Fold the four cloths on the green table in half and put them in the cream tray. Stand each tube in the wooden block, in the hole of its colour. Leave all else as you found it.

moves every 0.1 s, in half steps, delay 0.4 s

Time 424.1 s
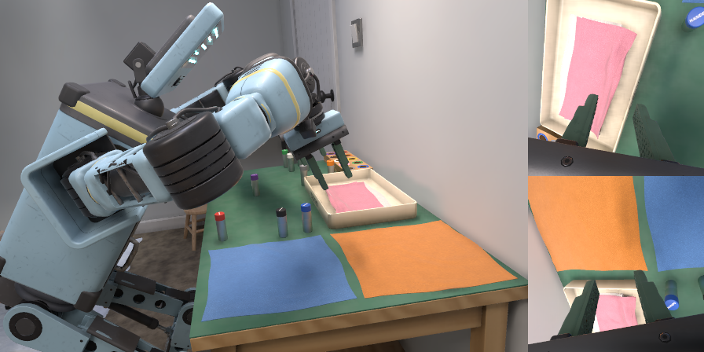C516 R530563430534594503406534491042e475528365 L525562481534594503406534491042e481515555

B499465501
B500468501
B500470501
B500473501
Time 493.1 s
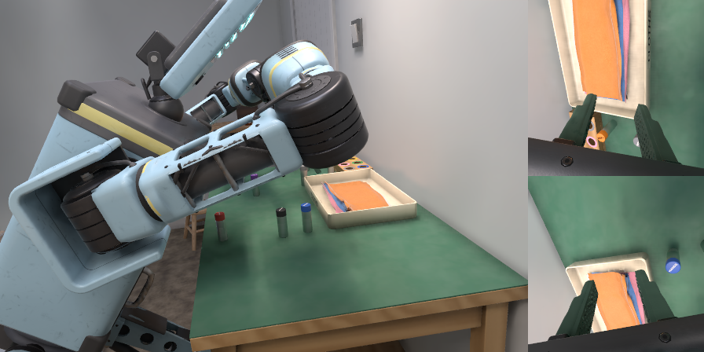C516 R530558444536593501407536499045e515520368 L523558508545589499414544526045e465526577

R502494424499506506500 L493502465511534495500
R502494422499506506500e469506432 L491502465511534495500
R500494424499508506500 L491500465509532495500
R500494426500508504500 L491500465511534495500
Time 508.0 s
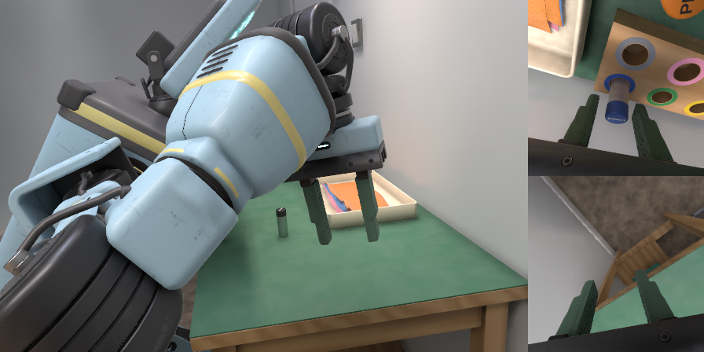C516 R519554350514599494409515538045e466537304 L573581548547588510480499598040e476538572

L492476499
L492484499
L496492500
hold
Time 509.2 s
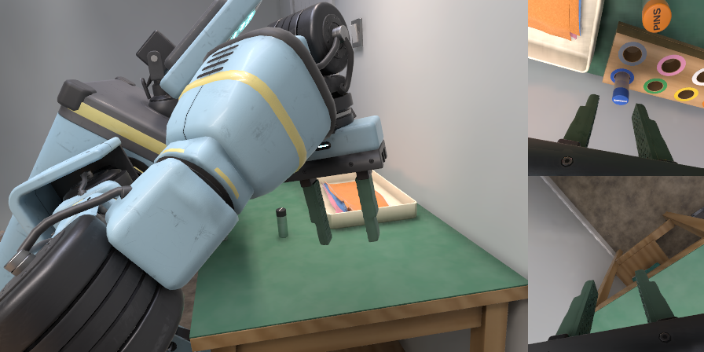C516 R519554350514599494409515538045e466537304 L566571545547588508484499599040e471534574

L440498416500534502500
L440500414498534502500
L442502414498534502500
L442504414500534500500
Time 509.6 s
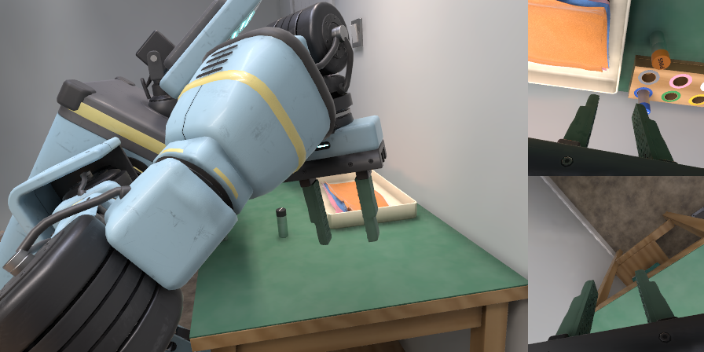C516 R519554350514599494409515538045e466537304 L549565531549587497507500600040e464534579

L445504412500534500500
L443504410500536502500
L443502412500534502500e524486484
L442502414498534500500e524482480
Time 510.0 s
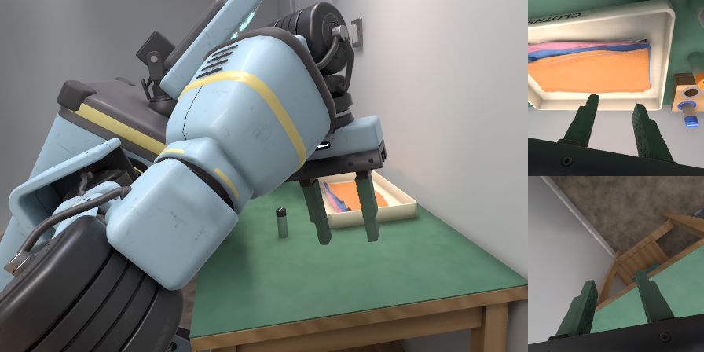C516 R519554350514599494409515538045e466537304 L537565512546588485532500595040e463532579

L444502416498534500500
L442504414500534500500
L442504414500534500500
L442504414500534502500
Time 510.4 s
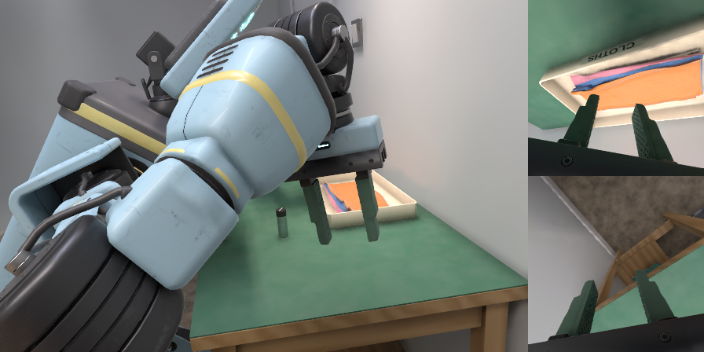C516 R519554350514599494409515538045e466537304 L524565493540588474555499584040e467531577

L442508414500534502500e549486451
L449516412498532500500e550486447
L456524419498528500500
L467528432500520500500
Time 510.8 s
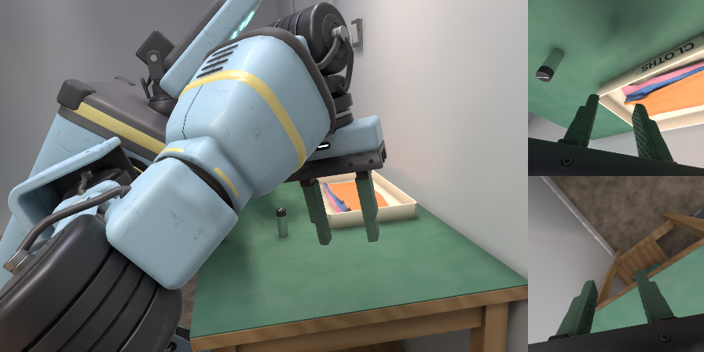C516 R519554350514599494409515538045e466537304 L512566475533588465574499567040e475528570

L479524454500514500500
L488514475
hold
hold
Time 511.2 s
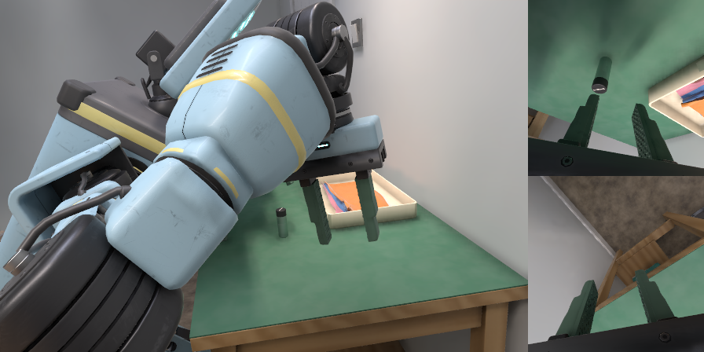C516 R519554350514599494409515538045e466537304 L501570457524588458587500549040e486526559

hold
L502508498
L505518494
L507528491500500502500
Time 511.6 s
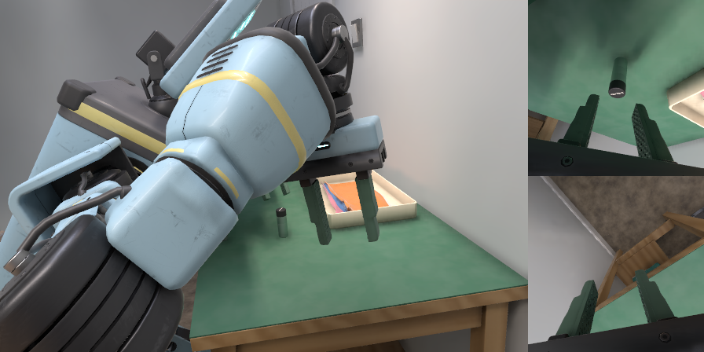C516 R519554350514599494409515538045e466537304 L499573452522588457589499545040e491527553

L507534489
L507538487
L508536485
L505530488
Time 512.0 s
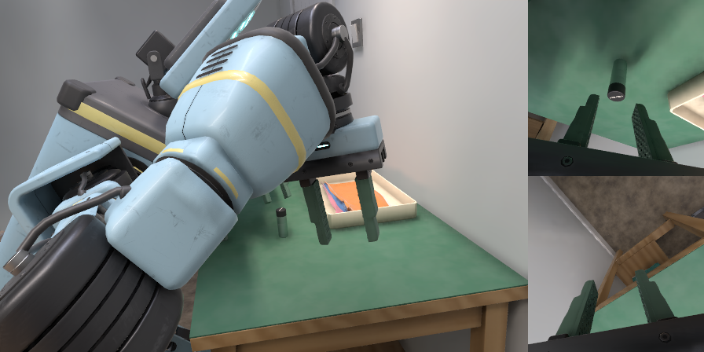C516 R519554350514599494409515538045e466537304 L500575452522588457589500545040e491528553

L503520490
L502510496
hold
hold
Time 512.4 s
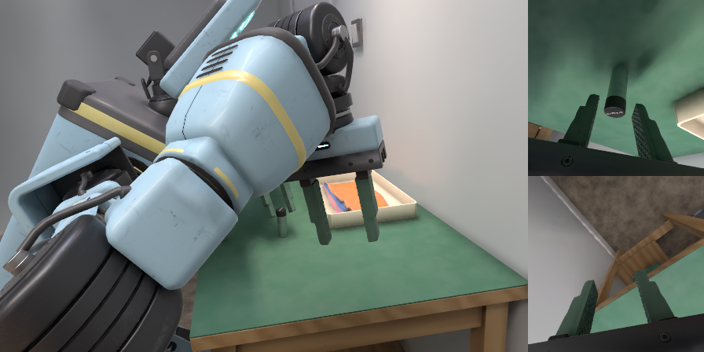C516 R519554350514599494409515538045e466537304 L502583449521588457589500545040e494533550

L500500500
L500500500500500500496
hold
L500500500500500500496
hold
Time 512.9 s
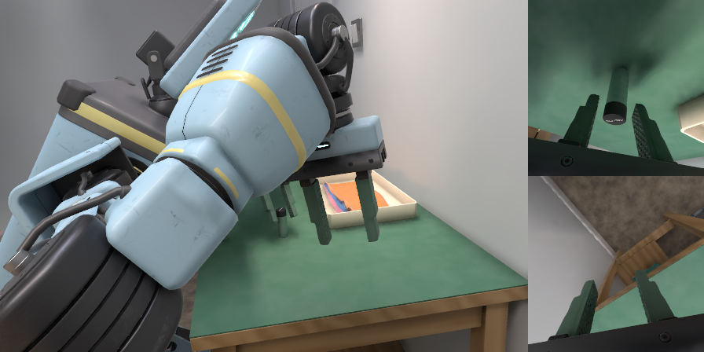C516 R519554350514599494409515538045e466537304 L502585448521588457589500545040e495535549

L500500500500500500496
hold
L500500500500500500496
hold
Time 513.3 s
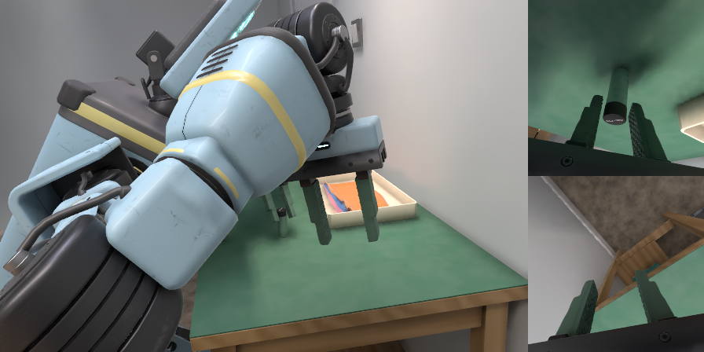C516 R519554350514599494409515538045e466537304 L502585448521588457589500545032e495535549

L500500500500500500496
hold
L500500500500500500496
hold
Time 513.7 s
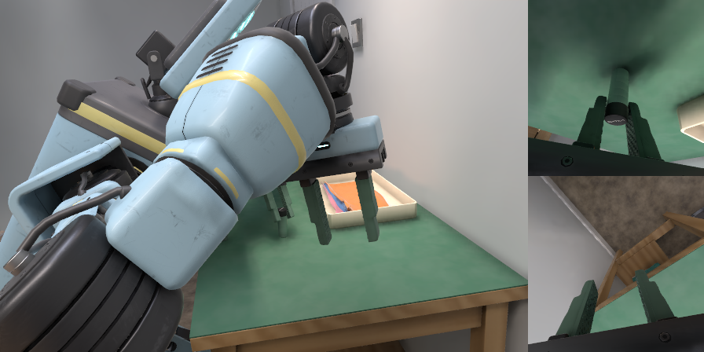C516 R519554350514599494409515538045e466537304 L502585448521588457589500545024e495535549

L500500500500500500496
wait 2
L500486500e498486500
L500468500e494474499
L500450500e492466503
L502436500
L503432506500498500500
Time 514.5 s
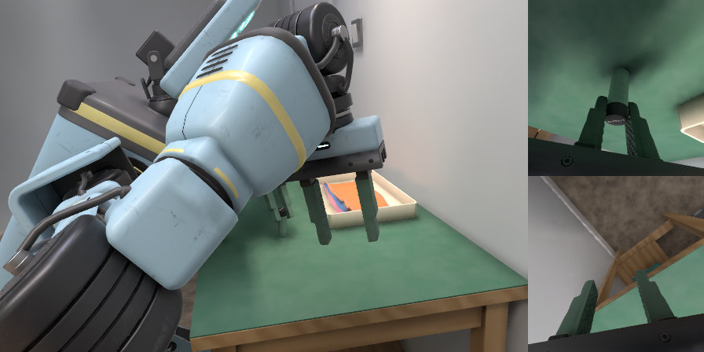C516 R519554350514599494409515538045e466537304 L502585448521588457589500545022e495535549

L507432515500494500500
L514440536500488500500
L523454555500482500500
L531472573500476500500e454492554
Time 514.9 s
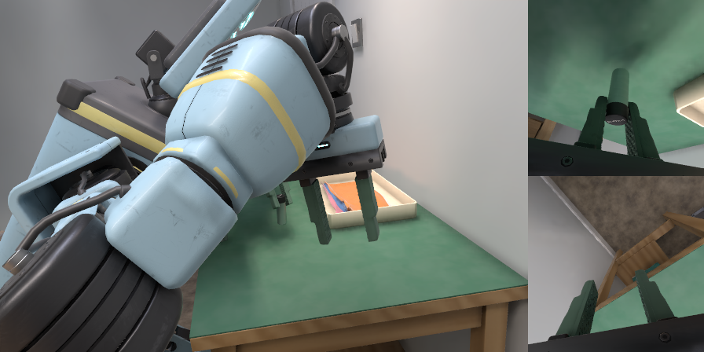C516 R519554350514599494409515538045e466537304 L502575448522588457589500545022e494528549

L536488584500472500500e448500561
L535498590500470500500
L539500594502468500500
L538500596502466500500
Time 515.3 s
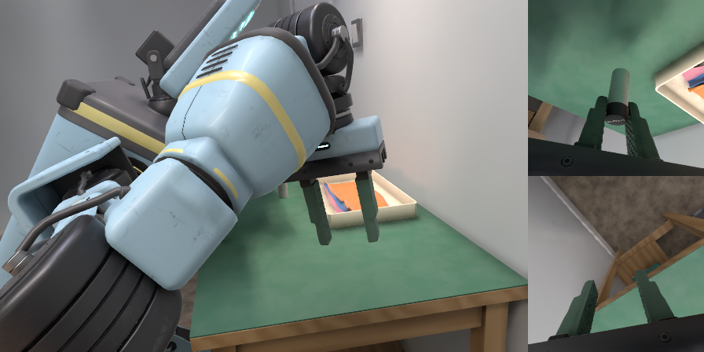C516 R519554350514599494409515538045e466537303 L505563455525588459585500553022e488523555

L539500594500468500500
L538502596500468500500e445516543
L538502598502468500500e448510535
L538500596502468500500
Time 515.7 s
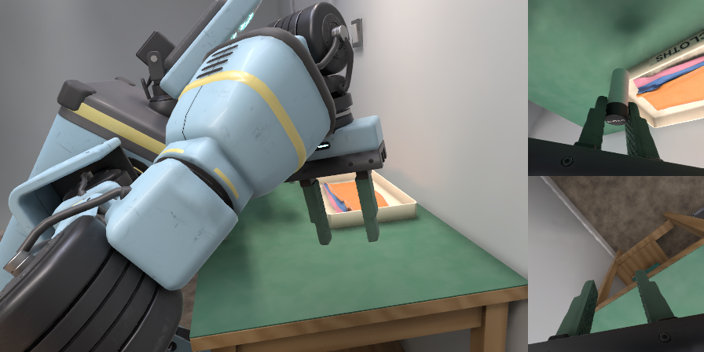C516 R519554350514599494409515538045e466537304 L513561474533588465571500570022e477525568

L539500594500468500500
L539500594500468500500
L538500596502466500500
L536500596502466500500
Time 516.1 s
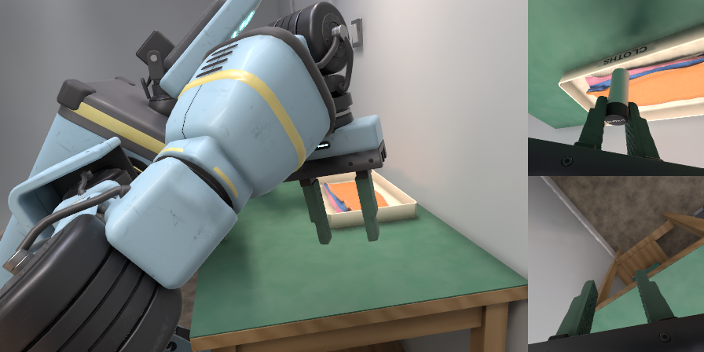C516 R519554350514599494409515538045e466537304 L521561495540588474553501585022e465529577

L536500598500468498500e469504513
L536500598500468498500
L536498596502468500500
L536502596502468500500
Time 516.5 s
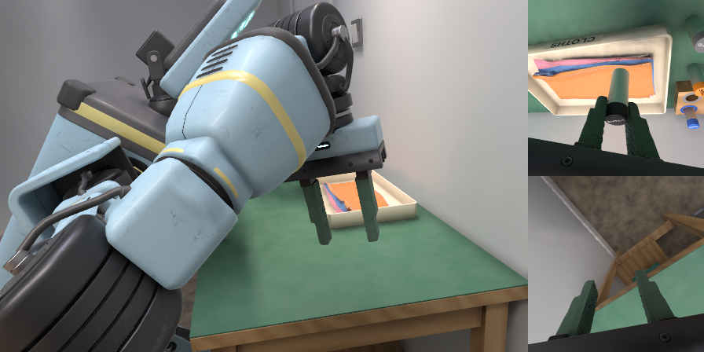C516 R519554350514599494409515538045e466537304 L529561515545588485531501595022e457532582

L536502596500468500500
L536500596500468500500
L536498596502466500500
L536500596502468498500
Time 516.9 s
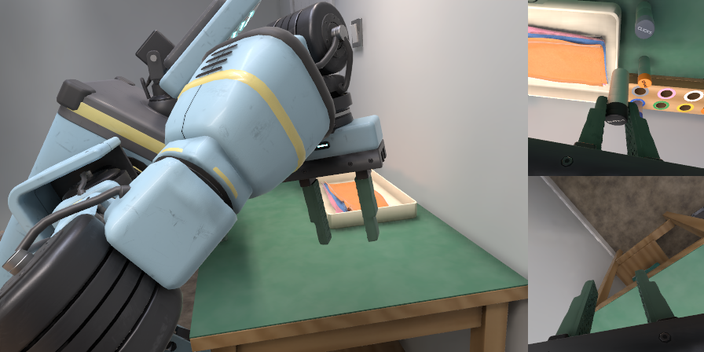C516 R519554350514599494409515538045e466537304 L537561537547588496507501600022e452534584

L537500594500468498500e511494495
L534500596500468500500e519492492
L533500592502468500500e521492490
L530506579502472500500
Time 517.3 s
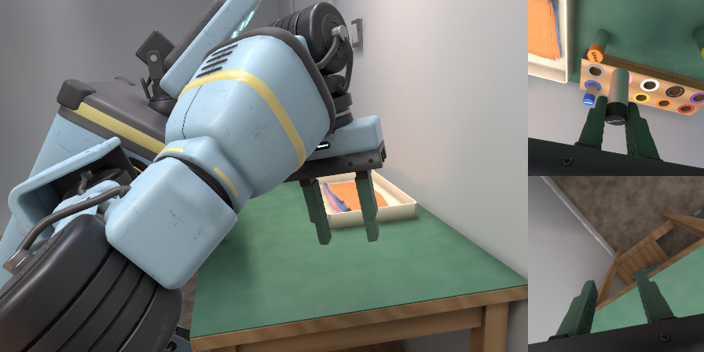C516 R519554350514599494409515538045e466537304 L545561557547588508483500599022e452535585

L526510565502478498500
L519526550502484498500
L512536535500488498500
L508540521
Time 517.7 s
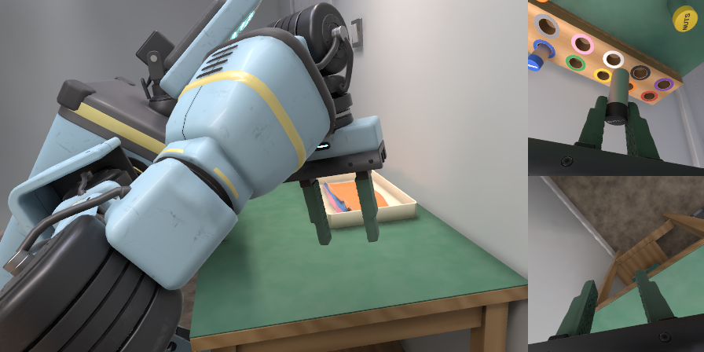C516 R519554350514599494409515538045e466537304 L551561575544588517463501593022e456534583

L503540506500498500500
L500532500
L500522500
L500512500
